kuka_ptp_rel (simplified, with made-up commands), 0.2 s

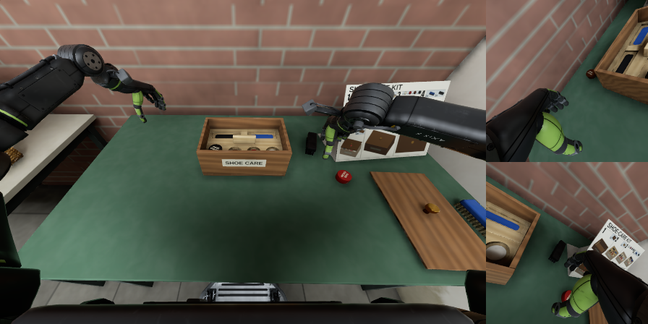R joints 103 59 -96 118 -118 86 -102, 484 -269 169, -3 -5 -100, 94 -33 -1, 74, tips 15 2 124, 24 91 125, 7 92 126, -10 40 66, -21 39 60. L joints 95 50 -83 67 94 -64 -9, 630 328 200, 0 0 -100, -91 42 0, 75, tips 15 -2 125, 21 -92 125, 4 -92 125, -13 -92 122, -27 -92 108. Torso joints 364. Base. Head 0 49. Camera 101 0 530, 66 0 -75, 0 -100 0

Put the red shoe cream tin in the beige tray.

R: PTP_REL {A1 -0.69, A2 3.43, A3 -1.12, A4 -0.76, A5 -2.18, A6 2.98, A7 1.09}
R: GRIP(76.5)
R: SET_index({index_x 0.0, index_y 1.2, index_z 0.0})
L: GRIP(75.5)
